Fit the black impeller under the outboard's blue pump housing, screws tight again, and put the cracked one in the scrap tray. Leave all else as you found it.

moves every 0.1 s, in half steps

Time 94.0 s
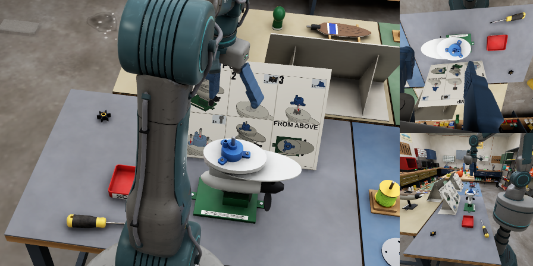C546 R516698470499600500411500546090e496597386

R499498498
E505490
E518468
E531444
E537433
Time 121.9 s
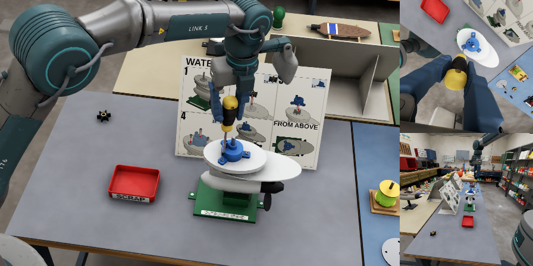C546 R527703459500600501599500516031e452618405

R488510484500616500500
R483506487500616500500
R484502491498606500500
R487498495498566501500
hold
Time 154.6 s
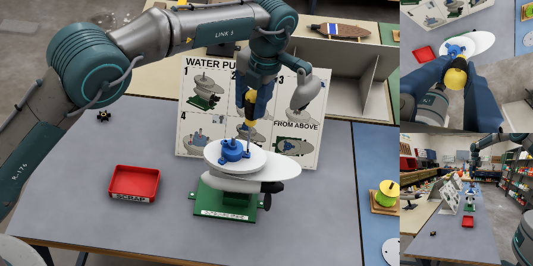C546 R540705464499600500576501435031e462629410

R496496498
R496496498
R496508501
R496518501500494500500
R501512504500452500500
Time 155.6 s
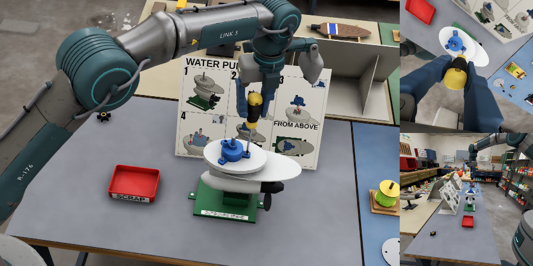C546 R541707467499600499595501531031e465633413

R493506515502382501500
R489506515502382501500
R483506509503382500500
R481506508503382501500
R483506505501382504500
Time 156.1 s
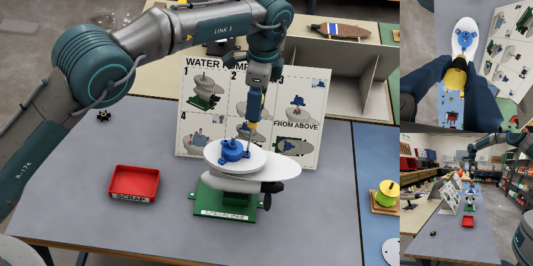C546 R539707470501600500515500599031e463632414

R484506500501382504500
R482506499500382504500
R480506496499382502500
R482506492499382502500
R484506488500382503500
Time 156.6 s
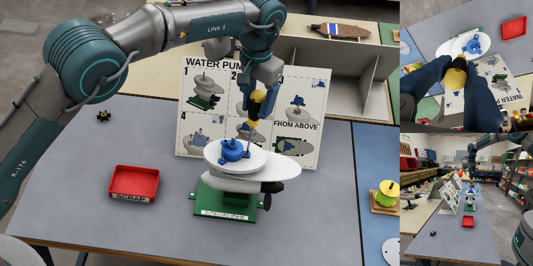C546 R536707470501600501418500557031e460629413

R489506488498382504500
R488506487496382502500
R491506483498382500500
R497506484498382502500
R501506484498384501500
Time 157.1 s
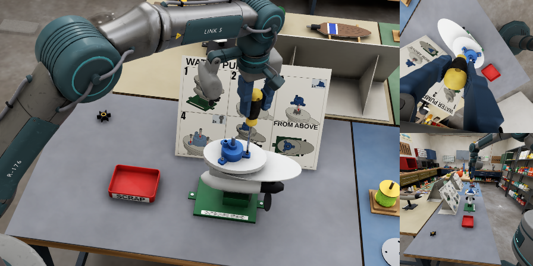C546 R534707467500600501412501452031e459627411

R504506484497384501500
R505506486498382499500
R508506487499382498500
R510506489499382498500
R511506496498390498500
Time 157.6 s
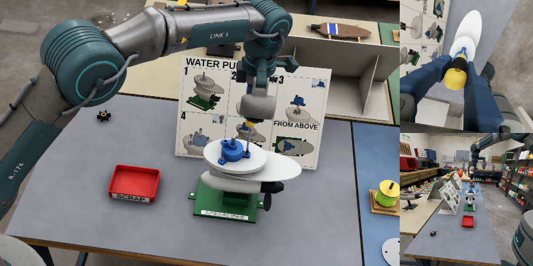C546 R537707464498600501504501400031e461628410

R504506498498432496500
R498506500499476496500
hold
hold
R496494499
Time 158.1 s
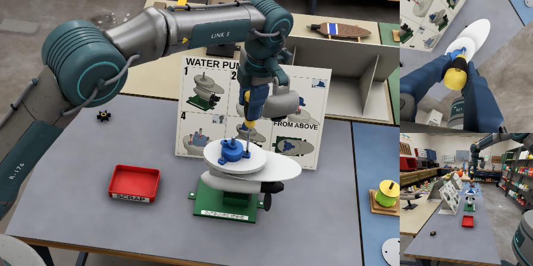C546 R538707464500600501534501406031e461628410

R496484499500506500500
R492482499500548500500
R483486501501592498500
R481494505500610498500
R484496508500612500500
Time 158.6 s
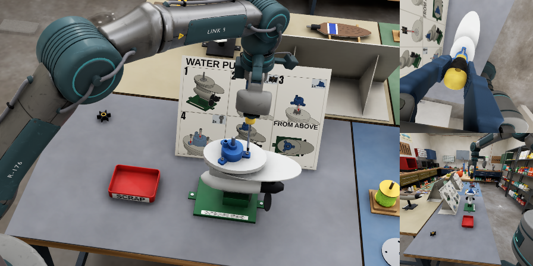C546 R535705465500600501477501403031e459626409

R490498511500614502500
R494498510501614502500
R494496512500614500500
R495496512500614500500
R498498513500614500500
